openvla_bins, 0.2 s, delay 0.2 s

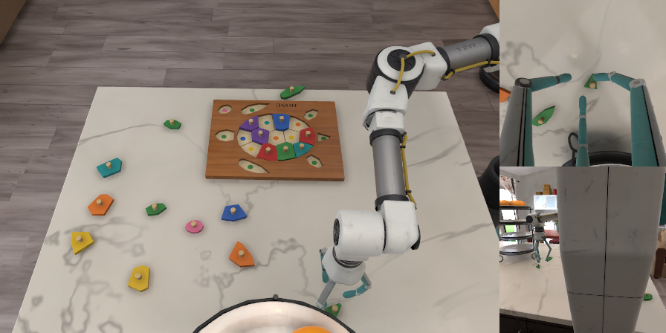R 189 288 977, 1 59 81, 35 75 -56, 50, tips 0 -31 199, 27 15 200, -27 16 200. Base. Camera 1013, 0 -60 -80

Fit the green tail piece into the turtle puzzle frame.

128 129 129 128 128 128 73 128 128 128 128 128 128 128 128 128 128 128 128
